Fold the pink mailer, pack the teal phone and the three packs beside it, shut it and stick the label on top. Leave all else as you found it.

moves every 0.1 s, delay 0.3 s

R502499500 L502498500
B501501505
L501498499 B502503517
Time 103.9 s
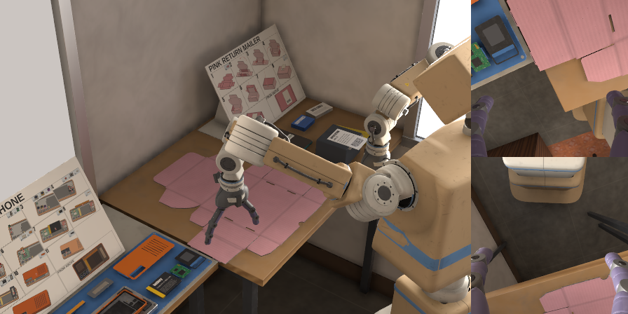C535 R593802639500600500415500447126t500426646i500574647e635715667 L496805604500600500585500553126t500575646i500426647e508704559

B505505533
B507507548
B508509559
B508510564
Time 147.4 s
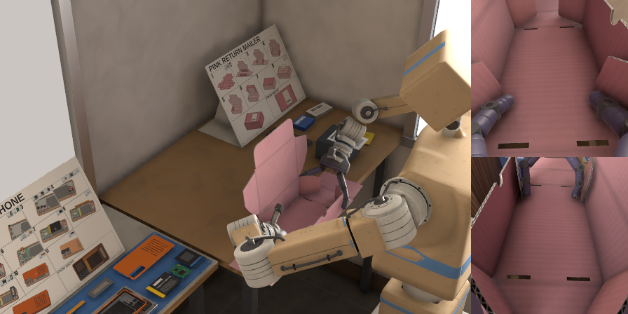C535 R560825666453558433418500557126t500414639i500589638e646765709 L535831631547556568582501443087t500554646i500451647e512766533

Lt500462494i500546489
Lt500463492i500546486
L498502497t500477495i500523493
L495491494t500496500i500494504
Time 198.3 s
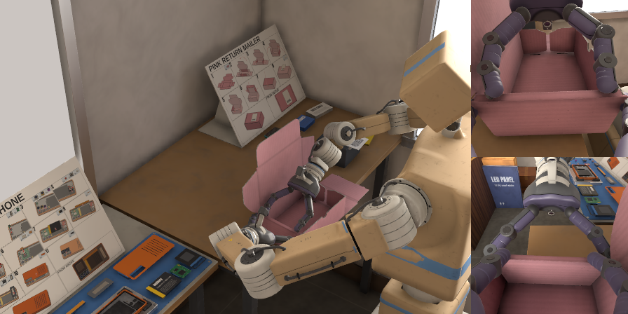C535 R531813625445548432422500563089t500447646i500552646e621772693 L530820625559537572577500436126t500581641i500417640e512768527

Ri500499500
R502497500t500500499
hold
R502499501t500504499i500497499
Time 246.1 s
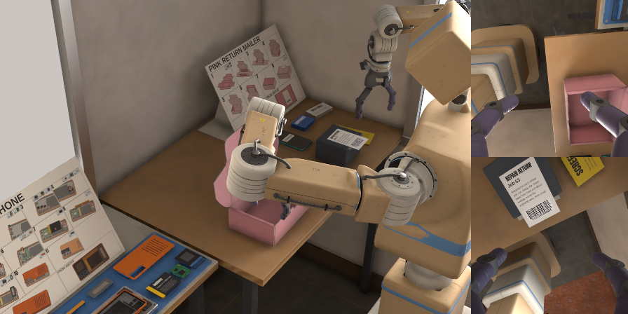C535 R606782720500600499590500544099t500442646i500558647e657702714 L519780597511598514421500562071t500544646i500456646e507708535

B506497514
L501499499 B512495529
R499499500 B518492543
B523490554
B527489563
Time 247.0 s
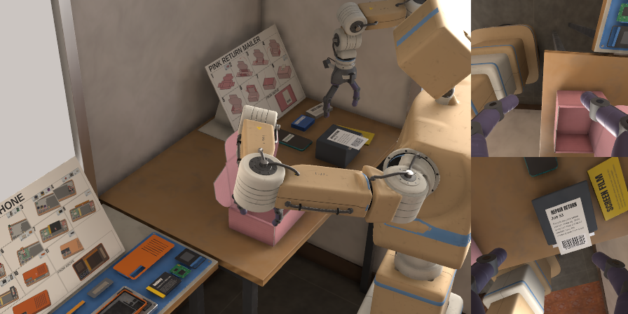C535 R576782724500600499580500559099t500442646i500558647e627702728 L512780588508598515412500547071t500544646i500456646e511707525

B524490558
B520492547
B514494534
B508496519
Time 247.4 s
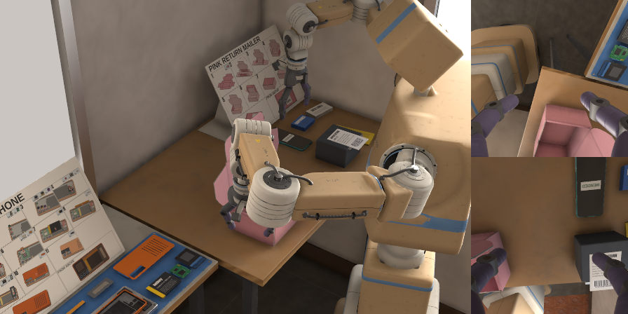C535 R540782722501600500566500575099t500442646i500558647e590702736 L506780575505598517404500527071t500544646i500456646e518707513

hold
hold
hold
hold
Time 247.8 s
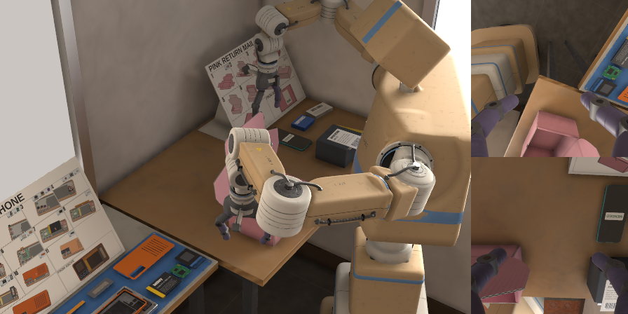C535 R522782718501600500558500582099t500442646i500558647e570702738 L504780568503598517401500517071t500544646i500456646e523707508

hold
R507504510t500489500i500511500e506498503
R514510522i500512500e514497507
R520515533t500490500e521503512
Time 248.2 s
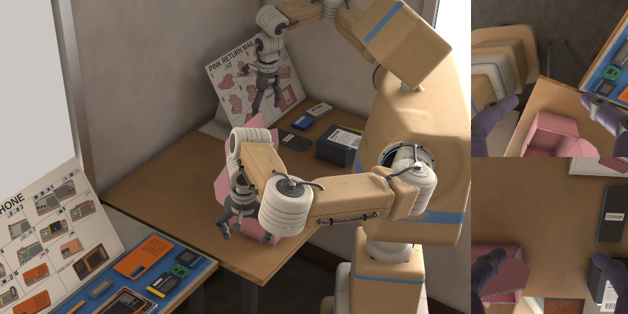C535 R522782718500600500558500582099t500442646i500558647e570702738 L504780568503598517401500517071t500544646i500456646e523707508

R524519540e525511515
R525521543
R526522545
R526522544
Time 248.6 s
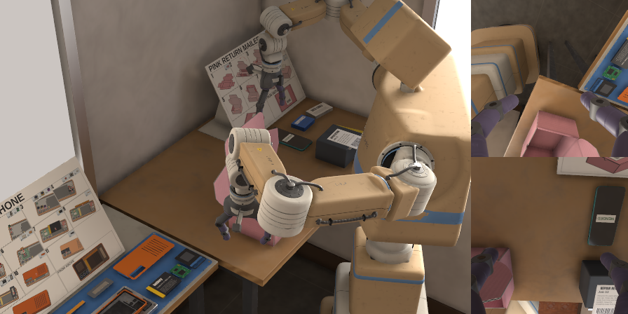C535 R527787727501600499558500581121t500431646i500569647e576702741 L504780568503598517401500517071t500544646i500456646e523707508

R525523542
R520528531
R512532518502500501500e504517503
R505528507e498516501
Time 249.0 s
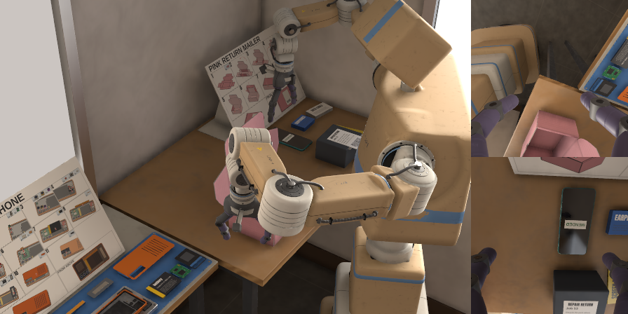C535 R538797747500600499558501581124t500430646i500570647e588709747 L504780569503598517401500517071t500544646i500456646e523707508

R502519501
R501508499
R501501498
hold
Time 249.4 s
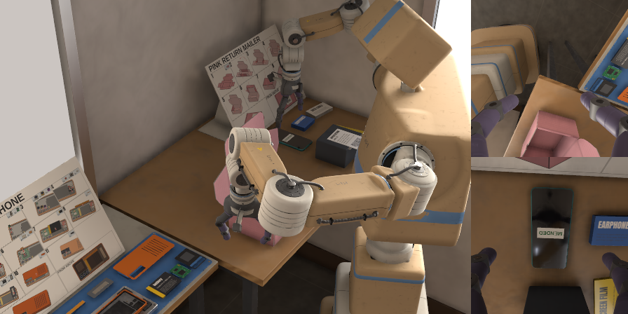C535 R544811757500600500558500582124t500430646i500570647e591716748 L504780569503598517401500517071t500544646i500456646e523708508

hold
hold
hold
hold
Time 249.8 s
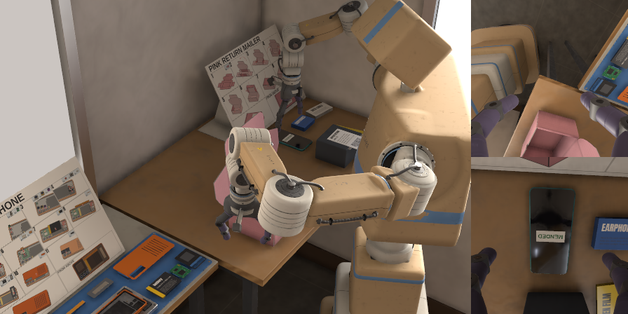C535 R544813757500600500558500581124t500430646i500570647e591717748 L504780569503598517401500517071t500544646i500456646e523708508

R500498498
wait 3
R500507500t500512500i500488500
R499517500
R499520500i500489500
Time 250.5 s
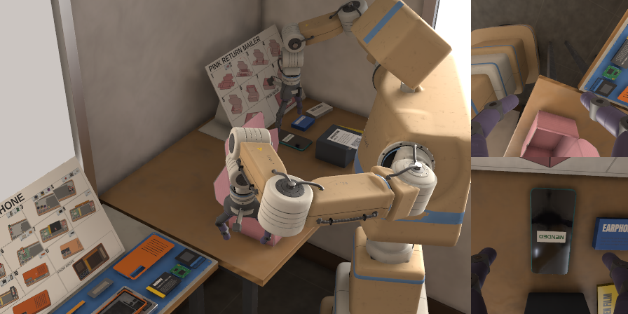C535 R543813757500600500558500581124t500430646i500570647e590717748 L504780569503598517401500517071t500544646i500456646e523708508

R500520500t500506499i500489499
R500518500i500489500
R501515499t500504500i500488500
R501513499t500506500i500488500
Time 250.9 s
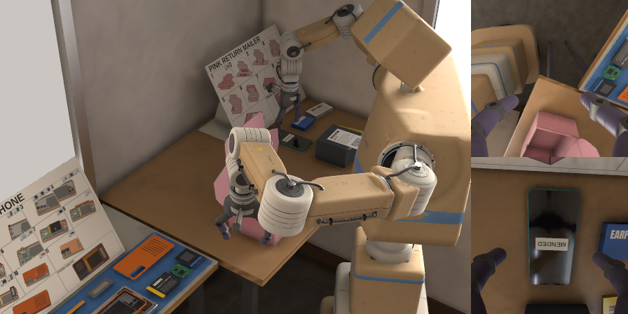C535 R542821758500600500558500581100t500442647i500558647e587720748 L504780569503598517401500517071t500544646i500456646e523708508

R501511499t500508500i500488500
R501505499t500509500i500488500
Rt500508500i500488500
Rt500508500i500488500
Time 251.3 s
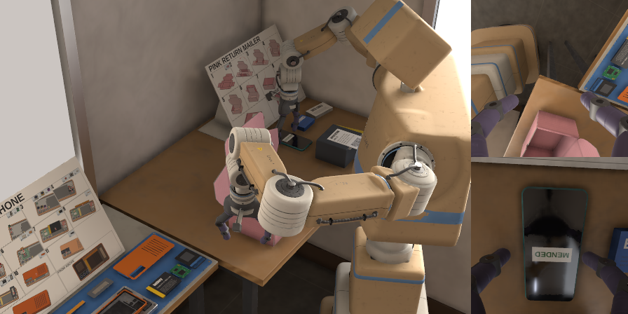C535 R543828758500600500558500581080t500448646i500544647e584723747 L504780569503598517401500517071t500544646i500456646e523708508

R500499498t500507500i500488500
Rt500501500i500492500
Rt500505499i500491498
hold
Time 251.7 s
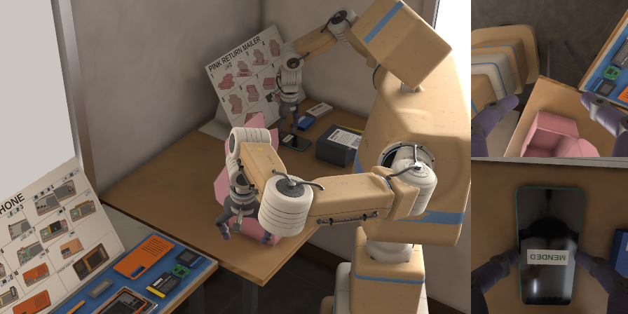C535 R543829758500600501558499581063t500457646i500537647e584724746 L504780569503598517401500517071t500544646i500456646e523708508

Rt500506499i500490498
Rt500505500i500490499
Rt500506500i500488499
Rt500506499i500487498
Rt500507500i500485498
Rt500506499i500484497
Rt500506500i500484497
Rt500507499i500483496
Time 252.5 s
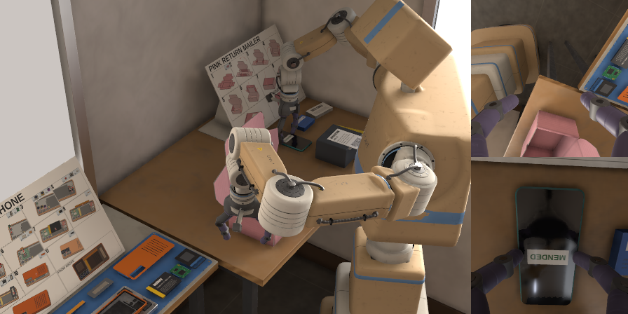C535 R543829758500600501558499581056t500462646i500534646e584724746 L504780569503598517401500517071t500544646i500456646e523708509

Rt500508499i500482496
Rt500509499i500480496
R500498498t500510499i500479495
R500489498t500511498i500478494
R500477498t500513498i500477494
R501460498t500514497i500477493
R502448495500502500500
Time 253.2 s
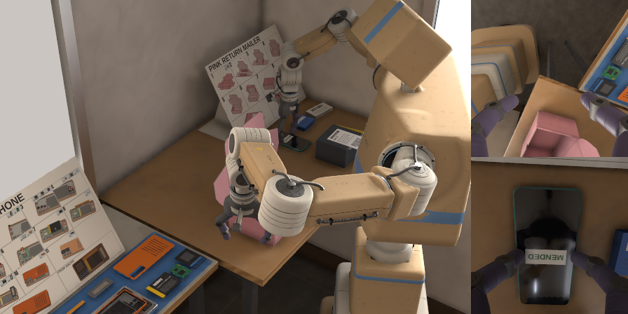C535 R543829758500600500558500581053t500462646i500532646e584724746 L504780569503598517401500517071t500544646i500456646e523708509

R505450482500508500500
R508462467499514499500
R510478454499519499500
R512492444500524499500
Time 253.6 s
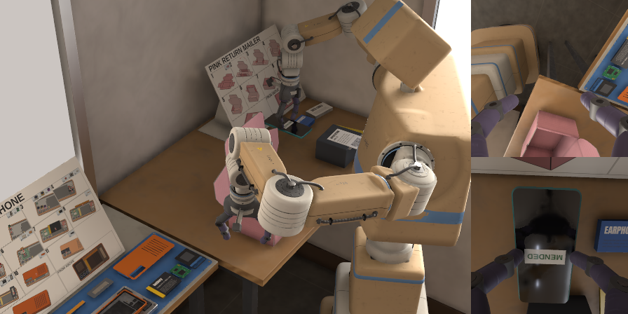C535 R543812756499600501560500580053t500462646i500531646e590718748 L504780569503598517401500517071t500544646i500456646e523708508

R513498440500526499500
R513499440499526500500
R512500440499525500500e476495494
R512500440499526500500e466492490
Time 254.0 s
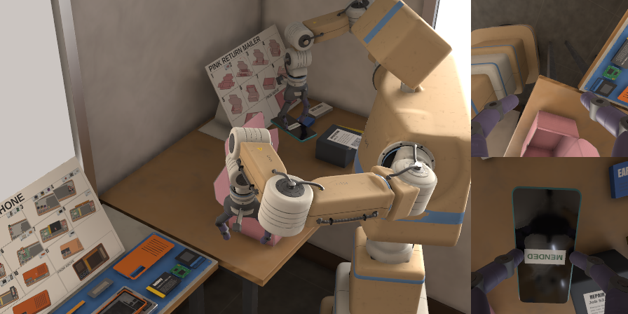C535 R547804736500600501582500558053t500462646i500531646e595716749 L504780569503598517401500517071t500544646i500456646e523708508

R509499439499527500500
R504499439499527499500
R494498442499527499500
R485497442499528500500
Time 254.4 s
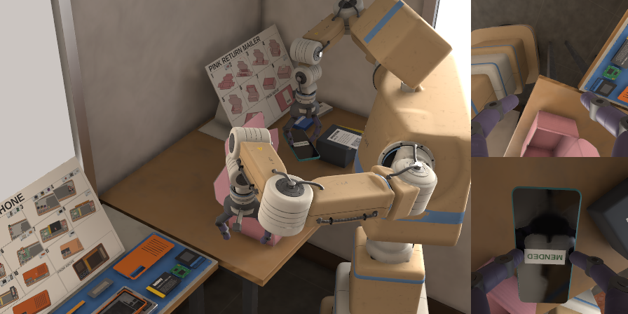C535 R551805710499600501598500522053t500462646i500531646e585715747 L504780569503598517401500517071t500544646i500456646e523707509

R476497446499526500500
R470497450499525500500e457494455
R467496452499525500500e464492453
R466496453499524500500e470494454
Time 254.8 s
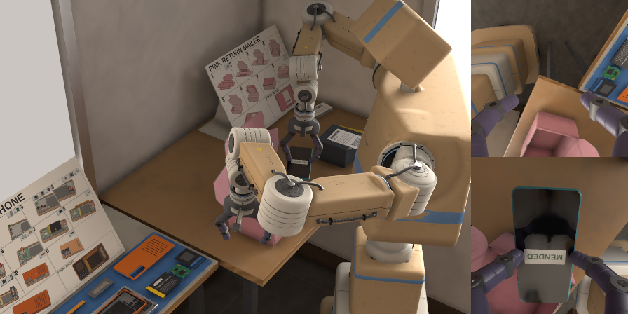C535 R547805685500600501598500481053t500462646i500531646e560713733 L504780568503598517401500517071t500544646i500456646e523707509

R468496456499516501500
R472498462499508501500
R482504475
R492509489
